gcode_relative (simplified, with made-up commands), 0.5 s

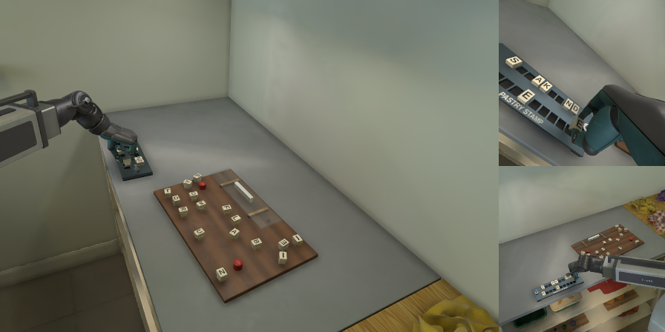R 607 229 54, 0 -1 -100, 96 -28 0, 2, tips 15 31 121, 16 64 122, 7 33 70, -8 29 64, -17 31 56. Base. Camera 215 -700 654, 60 59 -54, 72 -69 6

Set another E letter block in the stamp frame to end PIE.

G91 G1 X-2.1 Y0.5 Z-6.3 A-0.6 B-1.5 C0.0 S0.0
